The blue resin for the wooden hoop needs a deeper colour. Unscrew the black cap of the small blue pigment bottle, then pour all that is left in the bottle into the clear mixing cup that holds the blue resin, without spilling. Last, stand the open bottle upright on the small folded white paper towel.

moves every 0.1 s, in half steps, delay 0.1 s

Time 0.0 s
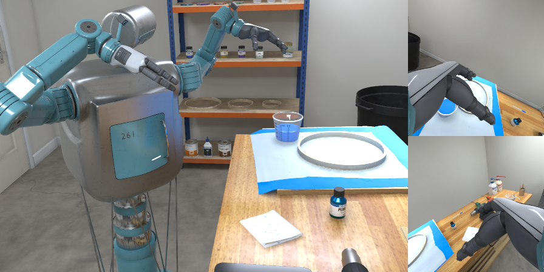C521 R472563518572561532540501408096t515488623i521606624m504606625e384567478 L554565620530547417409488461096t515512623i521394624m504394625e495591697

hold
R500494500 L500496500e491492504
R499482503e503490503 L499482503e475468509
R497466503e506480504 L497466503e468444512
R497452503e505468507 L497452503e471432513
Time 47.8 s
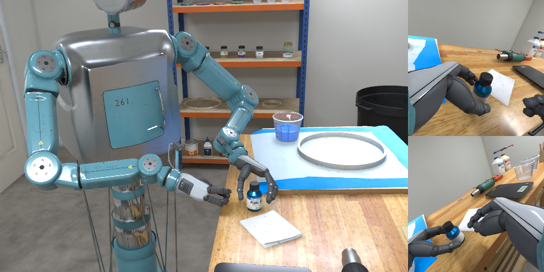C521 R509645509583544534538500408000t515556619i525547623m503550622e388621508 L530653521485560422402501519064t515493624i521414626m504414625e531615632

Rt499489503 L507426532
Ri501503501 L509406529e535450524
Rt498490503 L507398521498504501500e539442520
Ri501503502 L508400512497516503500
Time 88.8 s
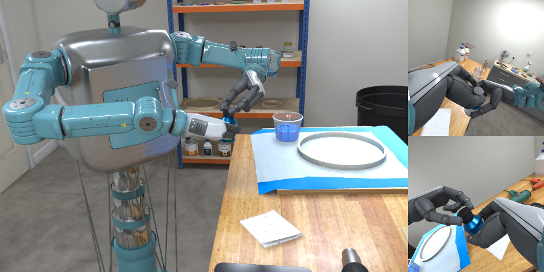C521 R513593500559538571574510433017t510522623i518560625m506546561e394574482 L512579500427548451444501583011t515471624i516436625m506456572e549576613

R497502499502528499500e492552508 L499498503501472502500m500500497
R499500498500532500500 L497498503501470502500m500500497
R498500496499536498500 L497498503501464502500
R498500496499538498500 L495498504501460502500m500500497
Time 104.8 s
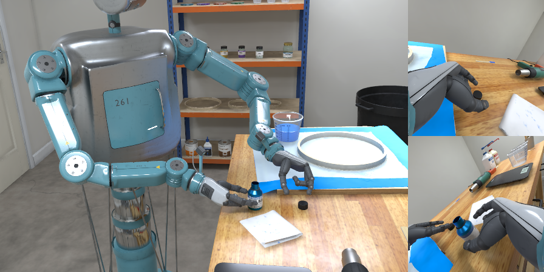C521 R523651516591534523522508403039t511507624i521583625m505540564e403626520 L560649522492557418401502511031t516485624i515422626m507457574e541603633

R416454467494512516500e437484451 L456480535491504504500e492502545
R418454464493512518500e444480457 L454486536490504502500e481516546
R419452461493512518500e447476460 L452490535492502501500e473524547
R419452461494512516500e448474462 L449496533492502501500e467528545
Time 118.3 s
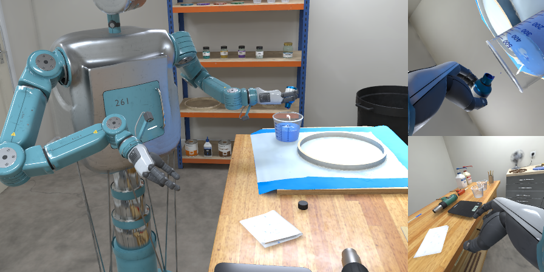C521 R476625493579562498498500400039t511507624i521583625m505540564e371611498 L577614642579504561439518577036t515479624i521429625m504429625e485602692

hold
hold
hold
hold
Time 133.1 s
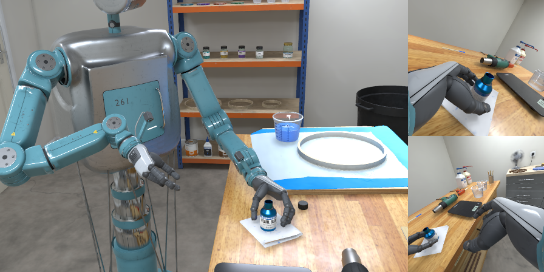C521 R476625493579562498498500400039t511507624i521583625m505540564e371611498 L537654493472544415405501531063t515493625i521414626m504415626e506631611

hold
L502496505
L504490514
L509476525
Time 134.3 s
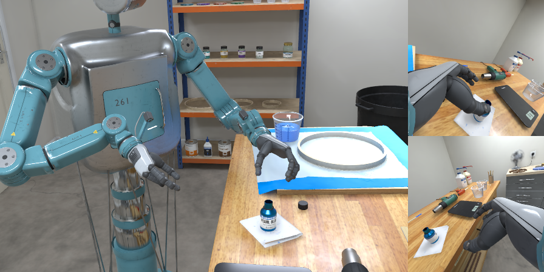C521 R476625493579562498498500400039t511507624i521583625m505540564e371611498 L541628507472544415405501531065t515493625i521414626m504414626e518626625

L502464504
L501482502
hold
L500498500
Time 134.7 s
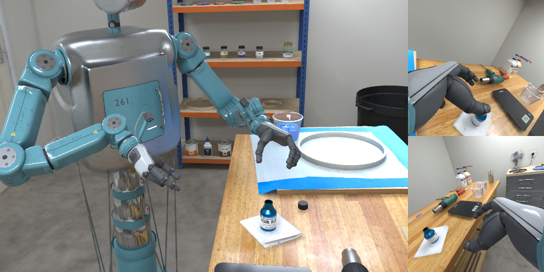C521 R476625493579562498498500400039t511507624i521583625m505540564e371611498 L542619508472544415405500531065t515493625i521414626m504414626e521624625

hold
hold
hold
hold
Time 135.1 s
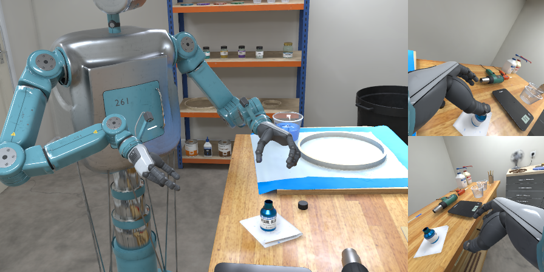C521 R476625493579562498498500400039t511507624i521583625m505540564e371611498 L542619508472544415405501532065t515493625i521414626m504414626e521624625

hold
hold
hold
hold
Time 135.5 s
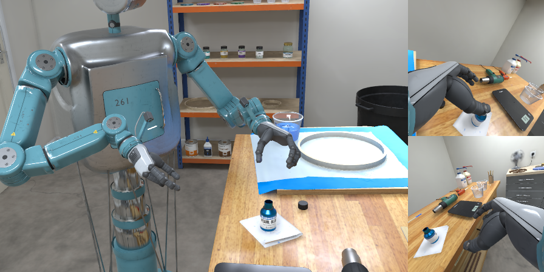C521 R476625493579562498498500400039t511507624i521583625m505540564e371611498 L542619508472544415405501532065t515493625i521414626m504414626e521624625

hold
hold
hold
hold
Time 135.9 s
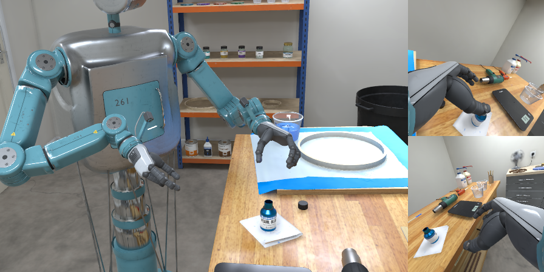C521 R476625493579562498498500400039t511507624i521583625m505540564e371611498 L542619508472544415405501532065t515493625i521414626m504414626e521624625

hold
hold
hold
hold
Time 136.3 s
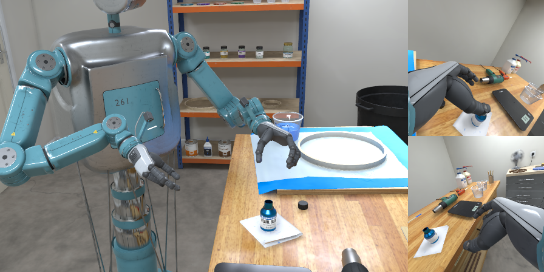C521 R476625493579562498498500400039t511507624i521583625m505540564e371611498 L542619508472544415405501532065t515493625i521414626m504414626e521624625

done
